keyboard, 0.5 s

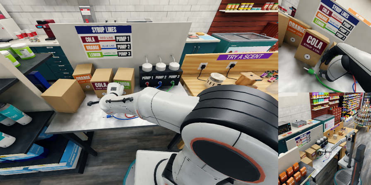R -200 531 506, -15 90 41, -2 -42 91, 31, tips 21 40 176, 34 93 178, 9 93 178, -14 57 94, -30 55 84. Base. Camera 622, 0 70 71, 100 0 0

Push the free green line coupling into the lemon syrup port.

> a21 f35 w6 q7 j3
